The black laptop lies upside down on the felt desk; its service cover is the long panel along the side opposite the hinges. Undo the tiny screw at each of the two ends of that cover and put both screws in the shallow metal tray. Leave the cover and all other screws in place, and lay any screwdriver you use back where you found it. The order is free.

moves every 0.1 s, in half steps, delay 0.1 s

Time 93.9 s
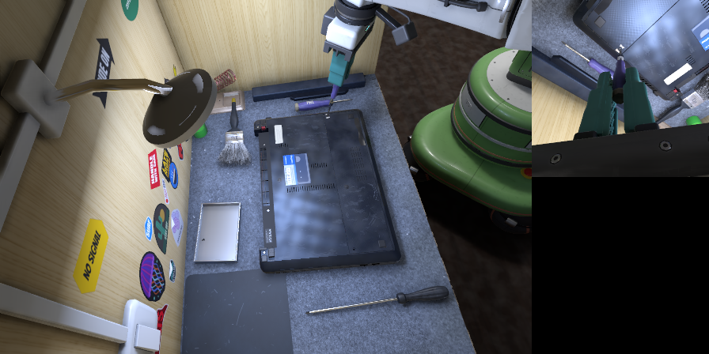C557 R521617375487599502458496409013e578546310

R501502504516378496500e494510503
R501502504516378496500
R500502502516378498500e500506500
R500502502516378498500
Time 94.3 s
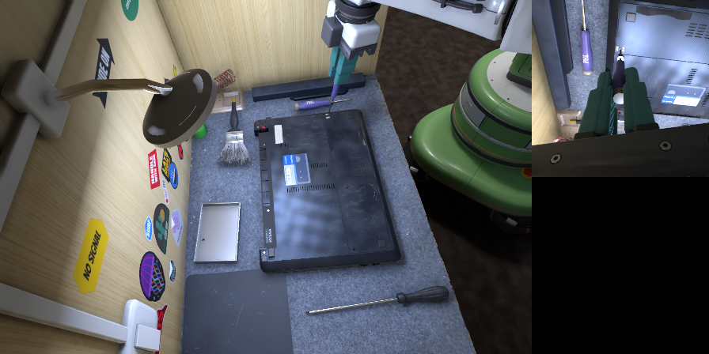C557 R521617376488599501544506411013e577547310

R498502502516378498500e500504500
R498502502516378498500
R498502500516378498500
R498502500516378498500e496510503
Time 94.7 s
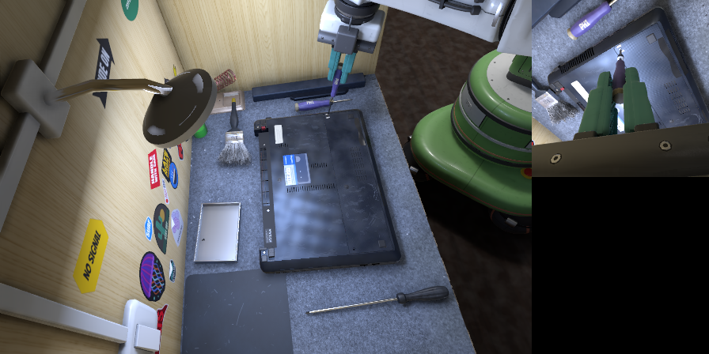C557 R520617376487599501597513479013e577549310

R498502500514386496500
R498496500508428497500
R500492500502482500500
R500492500496544501500e504490497
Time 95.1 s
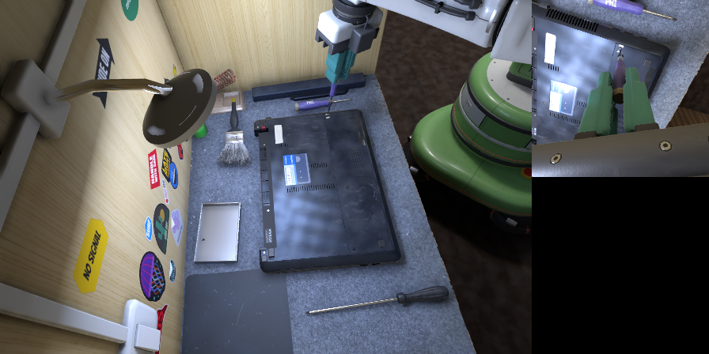C557 R520617376488599501585510552013e577550310

R502496500490594501500e502484500
R504498499486618502500
R504498501484622502500
R504502499484620502500e498494502
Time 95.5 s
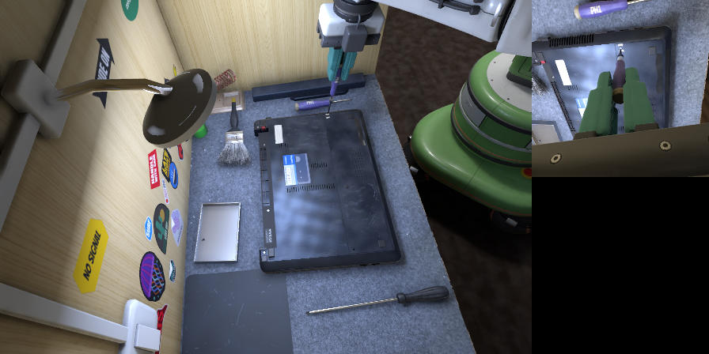C557 R520616376488599502599512499013e577548310

R502500500486620502500
R502498498486622502500e502492500
R501500496486622502500
R501498496484622502500e502490500
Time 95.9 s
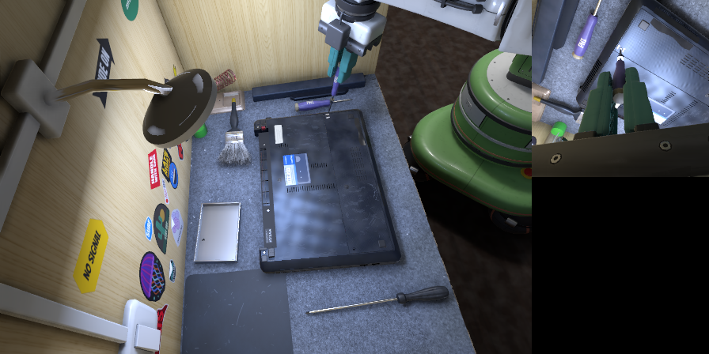C557 R521616376488599502562509422013e577548310

R502500498484622502500
R500498498484622502500e498494502
R497500496486620502500e502490500
R498500498486620502500
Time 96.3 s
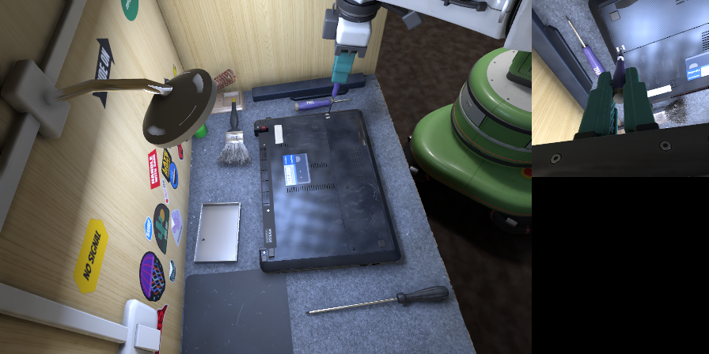C557 R521616375488599501477498403013e578546310

R498500498484622502500
R498496498484622502500e500494500
R498498500484622502500
R498500500484622502500e495494505
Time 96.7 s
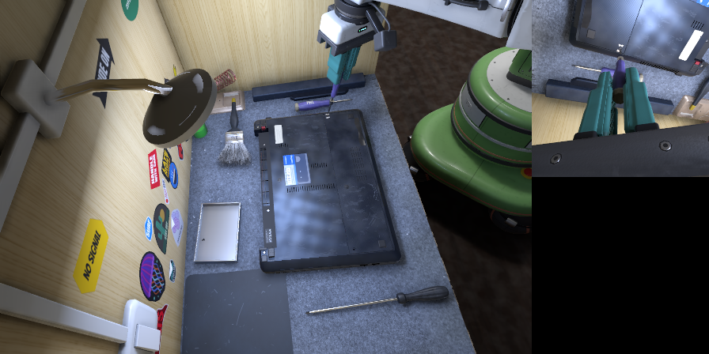C557 R520616375488599501411490457013e578546310

R496500501486622502500
R496498501486622502500e498494502
R498500502486622502500
R499498504484622502500e495494505
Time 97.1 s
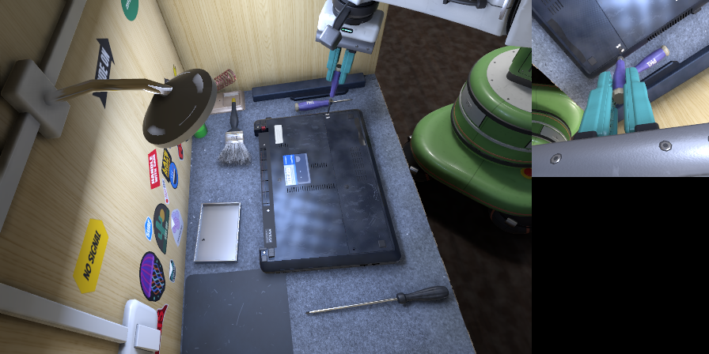C557 R520616375488599502411488543013e577545310

R498498502484622502500
R498498502486622502500e498496502
R501500504486622502500
R501500504486622502500e498494502
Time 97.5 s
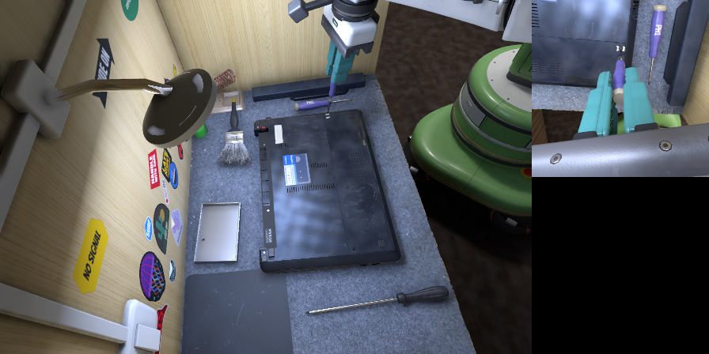C557 R519616376488599501478496598013e577544311

R503500504486612502500
R502500502492572501500
hold
hold
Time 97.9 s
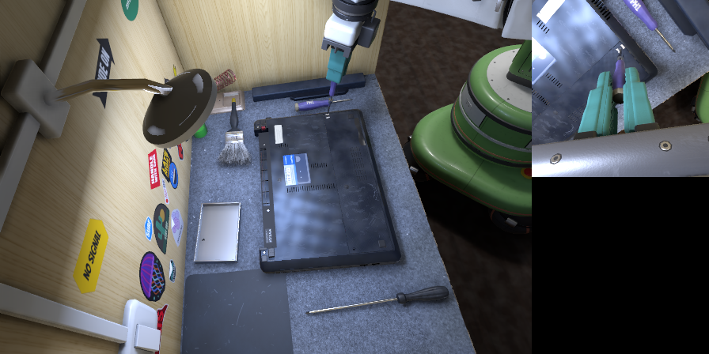C557 R520616376488599502550505586013e576544311

R500498500500500500500
hold
R500500500
R500504500
R500508500500492500500
R500508500504452499500
